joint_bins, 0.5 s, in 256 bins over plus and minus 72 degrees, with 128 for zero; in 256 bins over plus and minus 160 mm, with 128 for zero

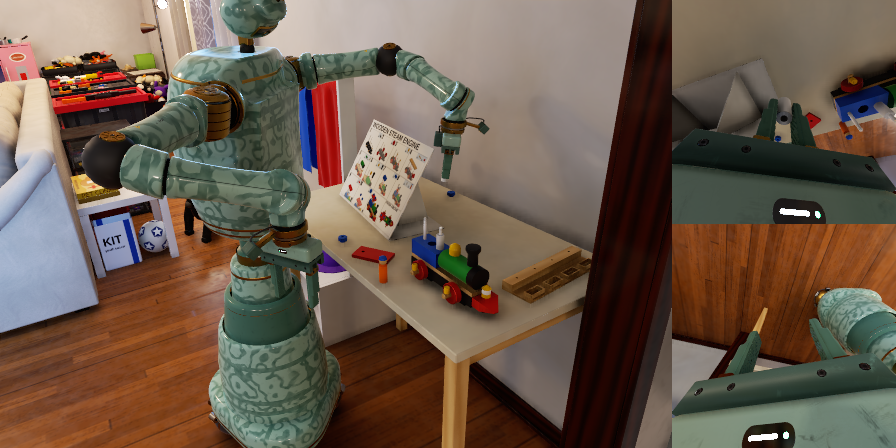R joints 82 95 -94 118 -123 89 -76, 320 -467 181, 0 0 -100, -96 26 0, 68. L joints 102 24 -113 73 135 -92 78, 539 166 210, -11 0 -99, 11 -99 -1, 19. Torso joints 372. Base. Camera 657 -1221 711, -28 86 -43, 96 28 -6

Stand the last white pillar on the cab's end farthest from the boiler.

128 128 128 128 128 128 128 158 124 98 131 126 116 137 126 0 128 128 128 128
